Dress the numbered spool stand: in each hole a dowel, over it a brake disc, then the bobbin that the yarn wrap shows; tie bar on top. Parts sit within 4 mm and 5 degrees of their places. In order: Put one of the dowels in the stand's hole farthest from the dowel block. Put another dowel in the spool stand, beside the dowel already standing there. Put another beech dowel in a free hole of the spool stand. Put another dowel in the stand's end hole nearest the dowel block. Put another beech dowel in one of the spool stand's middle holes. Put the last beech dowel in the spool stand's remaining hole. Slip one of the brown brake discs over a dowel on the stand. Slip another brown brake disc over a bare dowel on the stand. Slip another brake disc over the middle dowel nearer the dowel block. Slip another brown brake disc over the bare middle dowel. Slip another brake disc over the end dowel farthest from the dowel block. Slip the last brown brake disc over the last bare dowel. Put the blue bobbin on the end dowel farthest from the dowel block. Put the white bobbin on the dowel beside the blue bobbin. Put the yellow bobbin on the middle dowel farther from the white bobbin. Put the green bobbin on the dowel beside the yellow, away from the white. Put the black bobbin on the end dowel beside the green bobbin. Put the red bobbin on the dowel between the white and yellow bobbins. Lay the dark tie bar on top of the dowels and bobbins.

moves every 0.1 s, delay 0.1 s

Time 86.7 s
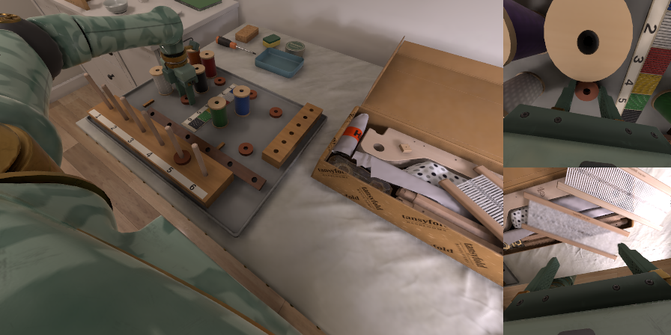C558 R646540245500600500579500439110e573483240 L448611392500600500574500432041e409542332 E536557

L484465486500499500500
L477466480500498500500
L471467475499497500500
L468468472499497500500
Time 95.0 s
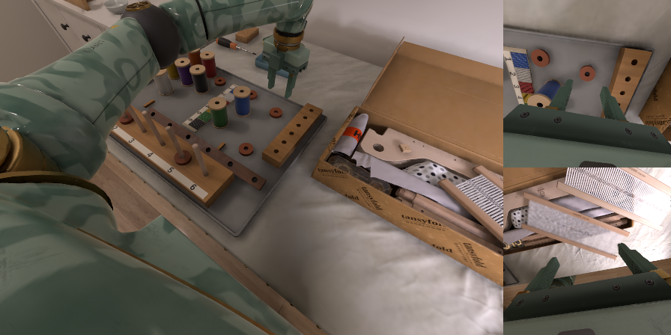C558 R646540245500600500579500439110e573484241 L523596376500600500574500432052e459544342 E536557

L501530499
L500530499
L500528499
L500525499
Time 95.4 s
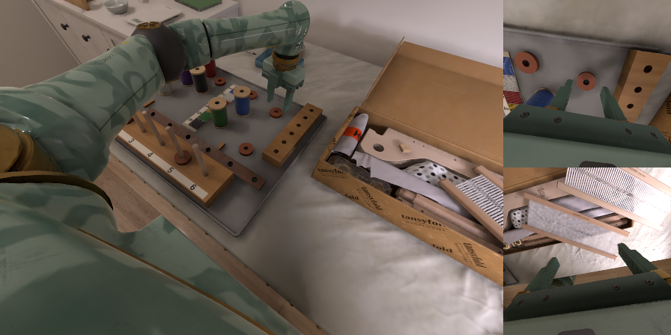C558 R646540245500600500579500439110e573484241 L523610376500600500574500432052e460551341 E536557

L500519500
L499511500
L499504499
L500501499
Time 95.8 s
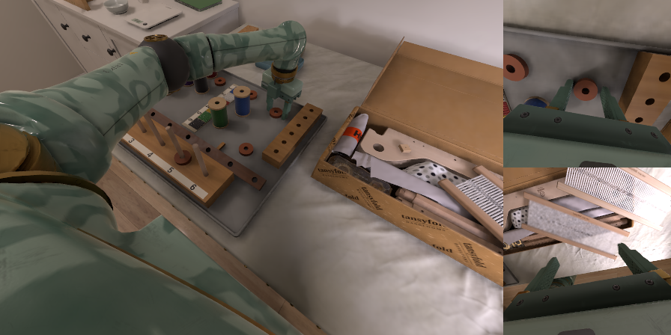C558 R646540245500600500579500439110e573484241 L523615376500600500574500433052e460554340 E536557

hold
L500501500500501500483
hold
L499501500
hold
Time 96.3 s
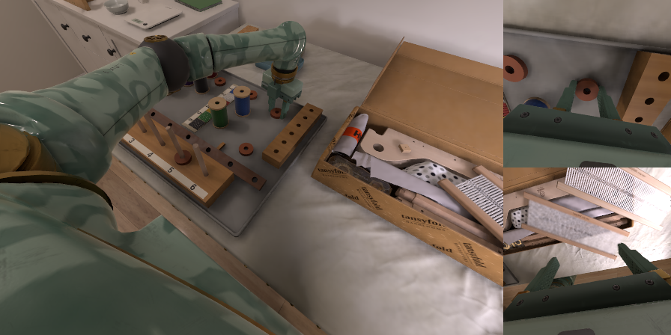C557 R646541245500600500579500439110e573484241 L523615376501600500573500432038e460554340 E536557

L499500500
L499494500500499500494
L499486500
L499473499
L497463498
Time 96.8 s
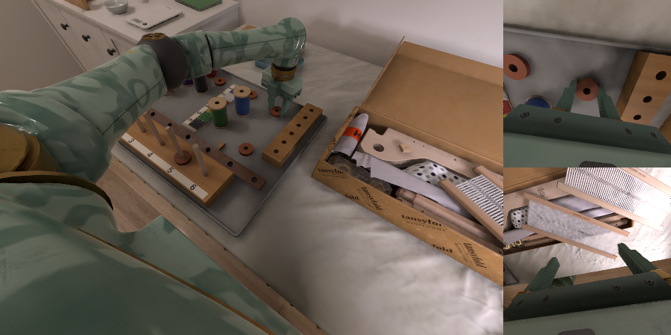C558 R646540245500600500579500439110e573484241 L523611376501600500574500432038e459551341 E536557

L489462495500500501500
L480466490
L468474484500499500500
L458479480499498500500
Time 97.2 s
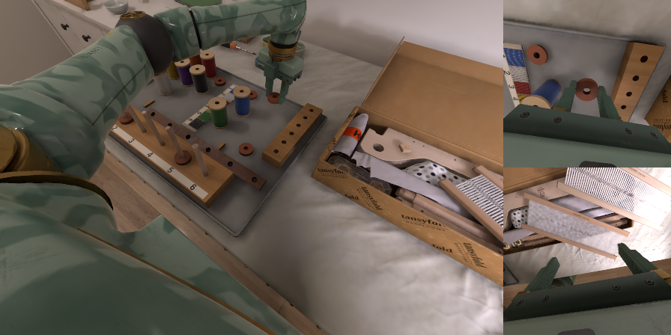C558 R646541245500600500579500439110e573484241 L517596373500600501574500433038e448544342 E536557

L452482477499497500500
L451483475
L450484475499498501500
L450484476498498501500
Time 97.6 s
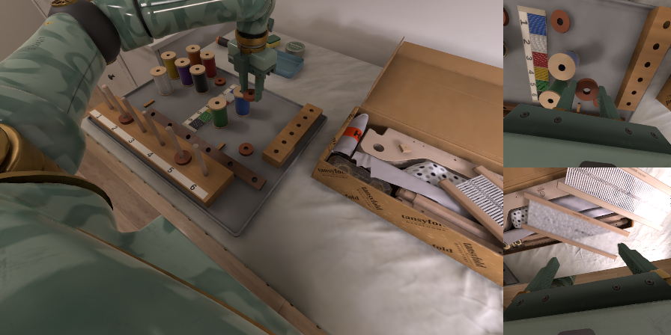C558 R646540245500600500579500439110e573484241 L496588363501600501576500435038e425539339 E536557

L450483476498498501500
L451483476499498501500
L451483475499497501500
L450483475
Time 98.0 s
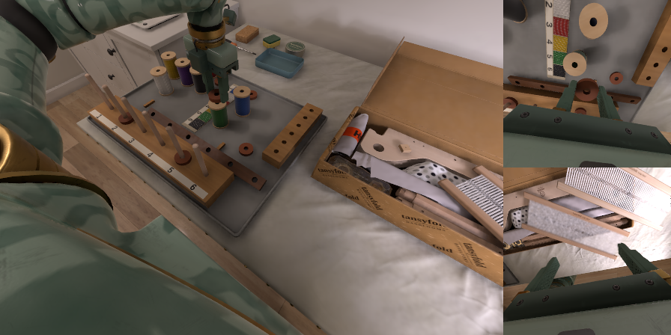C558 R646540245500600500579500439110e573484241 L475581354500600501578500437038e405536329 E536557

L450483476499498500500
L451484476499498500500
L454485477499498501500
L458489479499498501500
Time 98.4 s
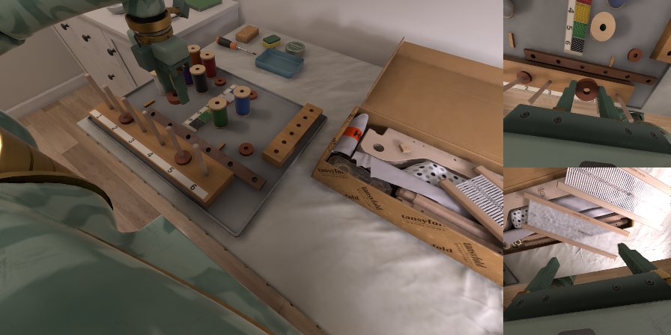C558 R646540245500600500579500439110e573484241 L454574344501600501580500440038e387535314 E536557

L468496484
L478503489
L488506494500499500500
L495506498500499500500
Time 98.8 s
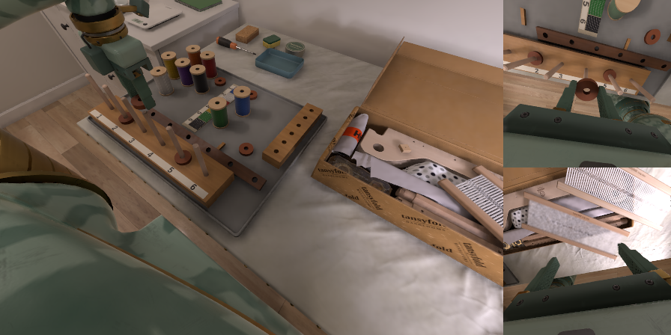C558 R646540245500600500579500439110e573484241 L442573338500600500581500441038e380536303 E536557

L499503499
hold
hold
hold
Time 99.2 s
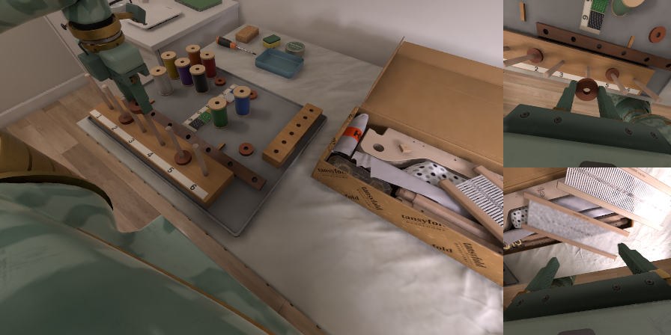C558 R646540245500600500579500439110e573484241 L441574338500600500581500442038e380536303 E536557

hold
L501503500
L501506500e501505502
L501508500
L501509499
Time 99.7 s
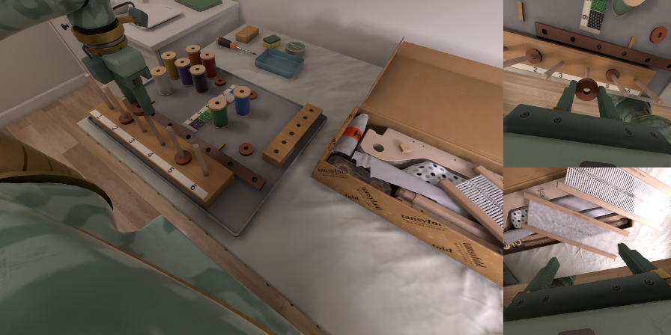C558 R646541245500600500579500439110e573484241 L442577338500600500581500442038e380538303 E536557

L500508499
L500506499
hold
hold
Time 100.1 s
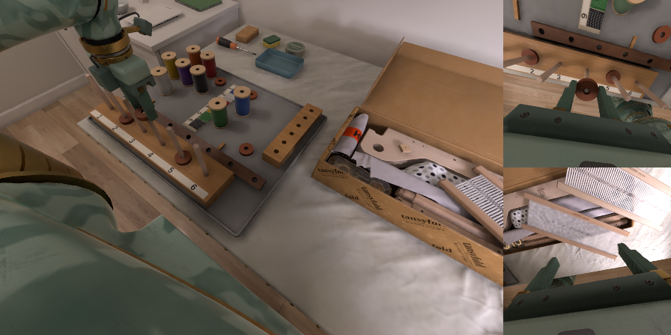C558 R646541245500600500579500439110e573484241 L442580338500600500581500442038e380538303 E536557

hold
L499503500
L499507500499500501500
L500512499495500503500
L500516499492500505500
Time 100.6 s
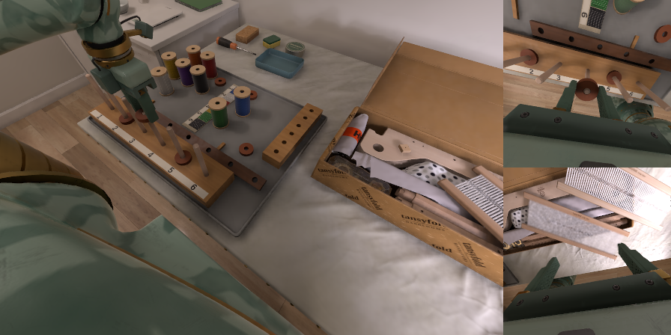C557 R646541245500600500579500439110e573484241 L442582338499600499581500442038e381538304 E536557

L499518499489500508500
L499519499488500509500
L499520499487500510500
L499520499487500510500
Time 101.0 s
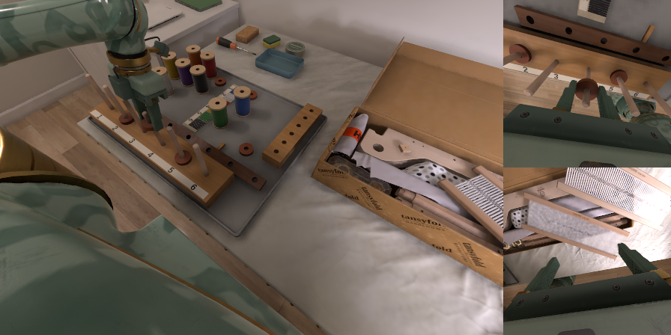C557 R646541245500600500579500439110e573484241 L442591338487597482581500442039e387537313 E536557

L499521499489500508500
L500522499492500505500
L500522499496500503500
L499520499499500501500
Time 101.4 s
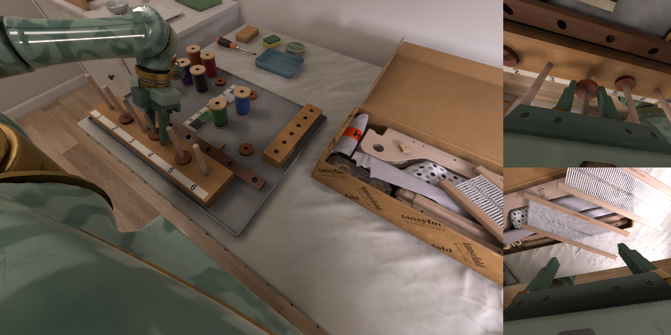C558 R646541245500600500579500439110e573484241 L442600337477592467581500442038e393539320 E536557

L499514499
L500507499500500499513
L500503499
hold
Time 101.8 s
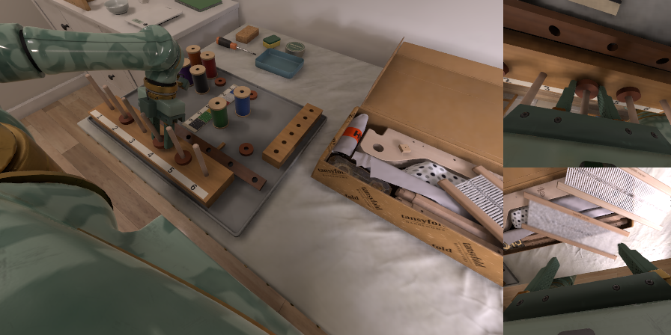C558 R646541245500600500579500439110e573484241 L442606337477591467581500442051e393539320 E536557

hold
L500498500
L500493500
L500486500
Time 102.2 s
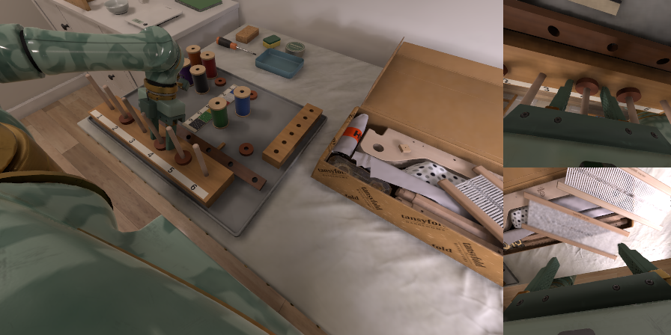C558 R646541245500600500579500439110e573484241 L441605337477591467581500442051e393539320 E536557

L500474500
L501465502501501500500
L507467508501504500500
L514474515502508499500
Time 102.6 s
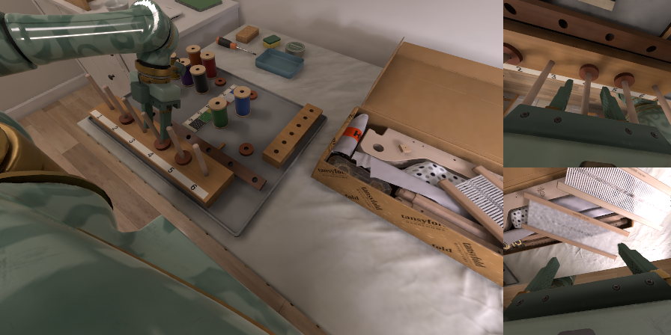C557 R646541245500600500579500439110e573484241 L443592339476592468580500440051e393538320 E536557

L522485525503512497500
L529494531504515496500
L532499534505517496500
L534501536505518495500
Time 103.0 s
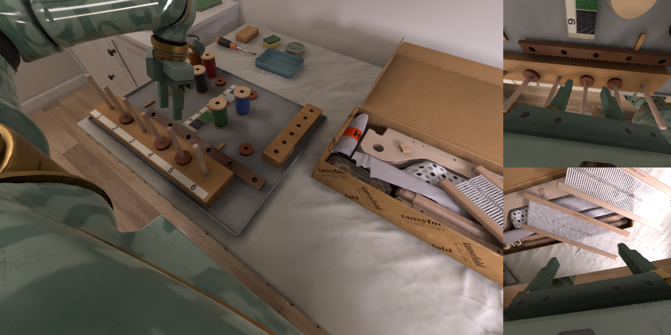C558 R646541245500600500579500439110e573484241 L454588351476595479565500424051e404538329 E536557

L534501536504518494500
L535501536504519494500e530503517
L535501536504519494500
L536500537504518493500
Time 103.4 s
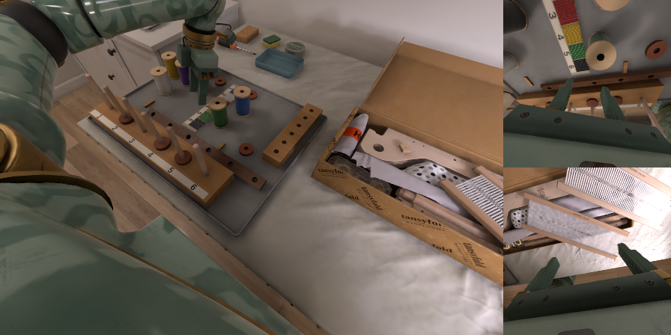C558 R646541245500600500579500439110e573484241 L470588367480597490542499409051e418539337 E536557

L535501535503518493500
L536501535503519493500
L536501535502518493500
L535500535502518493500
